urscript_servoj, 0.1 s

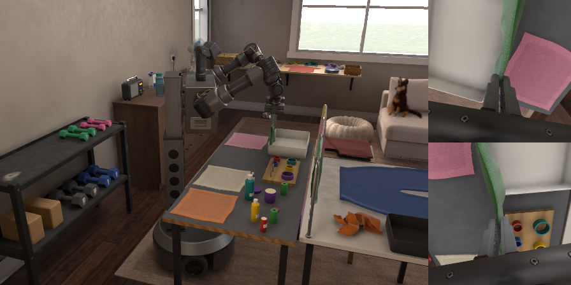R joints 126 11 -117 109 -61 28 108, 475 -94 210, 0 0 -100, 98 -21 0, 6. L joints 125 5 -120 98 -59 31 80, 510 64 209, 0 0 -100, -98 22 0, 5. Torso joints 652. Base. Camera 24 -2167 906, 5 93 -36, 100 -5 1
servoj([2.1989, 0.2002, -2.0360, 1.8990, -1.0623, 0.4845, 1.8921]) # right
rq_move(241) # right
servoj([2.1841, 0.0884, -2.0903, 1.7082, -1.0376, 0.5450, 1.3876]) # left
rq_move(244) # left
set_torso([0.652])
set_base([0.000, 0.000, 0.0000])

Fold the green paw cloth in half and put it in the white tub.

rq_move(238) # right
servoj([2.1843, 0.0883, -2.0906, 1.7083, -1.0375, 0.5450, 1.3857]) # left
rq_move(251) # left
set_base([0.000, 0.000, 0.0003])
